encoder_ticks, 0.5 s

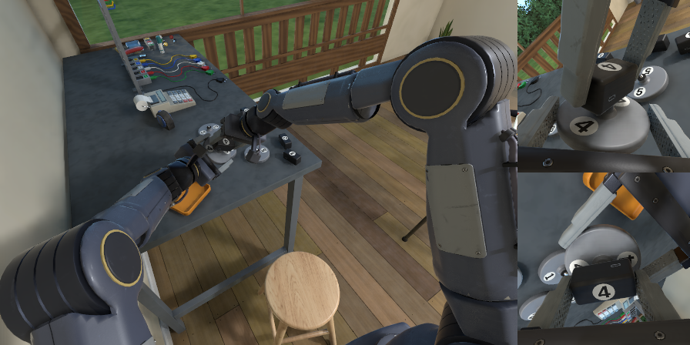R joints -10 40 -14 81 32 21 -7, 693 -155 150, 66 32 -68, 18 81 56, 62. L joints -17 68 -5 61 91 35 18, 710 -135 120, 49 -83 -28, -76 -24 -61, 89. Torso joints 518. Camera 177 60 594, 59 -37 -72, -56 -82 -4
1931,2499,1890,2971,2411,2285,1964,62,1855,2816,1989,2743,3083,2448,2248,89,518

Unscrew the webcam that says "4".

2210,2525,2239,2920,2258,2366,1236,47,1837,2828,1939,2691,2987,2497,2372,77,518
